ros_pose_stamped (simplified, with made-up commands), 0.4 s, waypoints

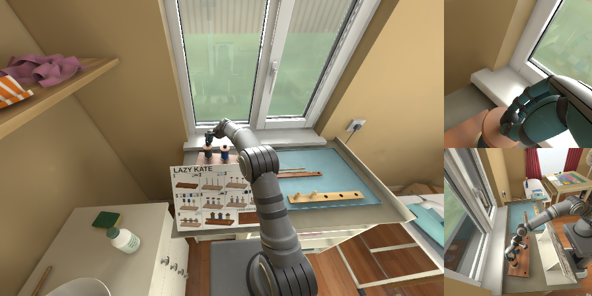R 651 193 152, -7 33 -94, 98 21 0, 12, tips 13 26 105, 19 52 105, 4 49 105. Base. Camera 22 154 717, 72 -5 -69, -6 -100 0
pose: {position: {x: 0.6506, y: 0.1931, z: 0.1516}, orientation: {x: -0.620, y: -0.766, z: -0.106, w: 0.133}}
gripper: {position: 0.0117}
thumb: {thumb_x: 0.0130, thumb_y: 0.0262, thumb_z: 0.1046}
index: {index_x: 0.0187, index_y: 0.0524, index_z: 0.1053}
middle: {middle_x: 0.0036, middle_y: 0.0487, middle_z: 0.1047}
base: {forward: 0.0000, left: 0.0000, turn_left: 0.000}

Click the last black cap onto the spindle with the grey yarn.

pose: {position: {x: 0.6509, y: 0.1935, z: 0.1704}, orientation: {x: -0.614, y: -0.770, z: -0.107, w: 0.133}}
gripper: {position: 0.0001}
thumb: {thumb_x: 0.0146, thumb_y: 0.0413, thumb_z: 0.0995}
index: {index_x: 0.0173, index_y: 0.0394, index_z: 0.1006}
middle: {middle_x: 0.0032, middle_y: 0.0468, middle_z: 0.1041}
base: {forward: 0.0000, left: 0.0004, turn_left: 0.000}
